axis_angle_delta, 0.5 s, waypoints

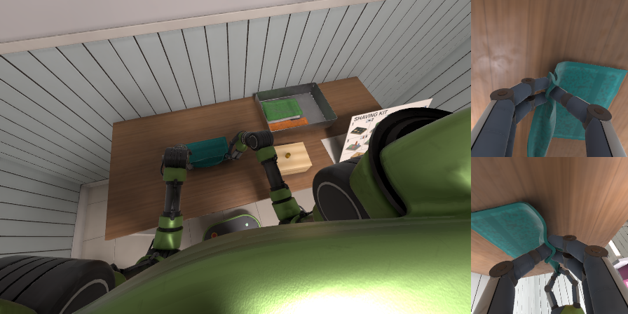R 454 -103 107, 1 55 -84, -99 15 8, 0, tips 0 -5 141, 12 7 144, -12 6 145. L 466 102 96, 1 0 -100, 100 0 1, 0, tips 0 9 143, 12 -9 145, -12 -8 145. Base. Camera 91 -19 860, 41 -13 -90, -31 -95 0

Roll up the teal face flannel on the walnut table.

right position: -5.7 -0.1 -5.3; rotation: -0.03 -1.00 0.09 1.7; thumb: 0.0 1.1 -0.6; index: 0.0 -0.9 -0.4; middle: 0.0 -1.0 -0.5
left position: -5.2 0.0 -5.1; rotation: -0.02 -1.00 -0.04 1.7; thumb: 0.0 -1.4 -0.7; index: 0.0 1.2 -0.5; middle: 0.0 1.2 -0.6
base: -0.1 0.0 0.0
